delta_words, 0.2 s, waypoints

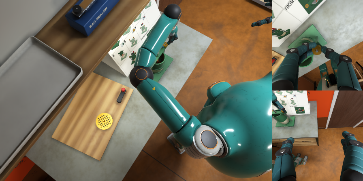R 565 736 604, -59 71 39, 56 1 83, 126, tips 0 -75 146, 12 74 147, -12 74 147. L 143 893 544, 1 100 0, 97 -1 24, 15, tips 0 17 144, 12 -11 145, -12 -18 146. Base. Camera 1048, -1 95 30, 100 1 0

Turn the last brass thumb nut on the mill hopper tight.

R left 1 near 1 ccw 1t500500500i500500500m500500500 L left 1 near 2 cw 21 close 14t500471484i500517492m500527488 B500500500
